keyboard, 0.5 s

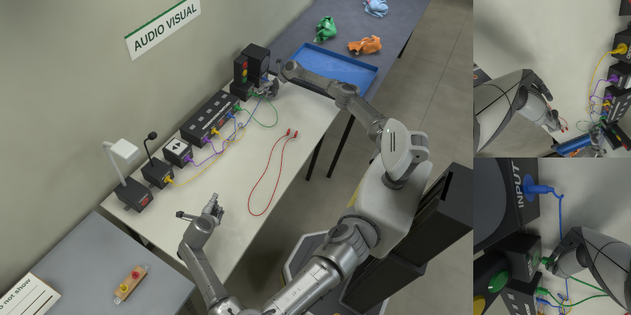R 114 1155 1334, -92 17 -34, 13 98 16, 0, tips 18 47 133, 16 69 136, 7 49 67, -11 47 60. L -78 1049 606, 29 8 95, 2 -100 8, 11, tips 17 -31 122, 18 -71 123, 7 -47 80, -11 -44 71. Base. Camera 1206, 0 79 61, 100 0 0

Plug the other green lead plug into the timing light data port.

R> d11 s25 B 21 -14 0.1
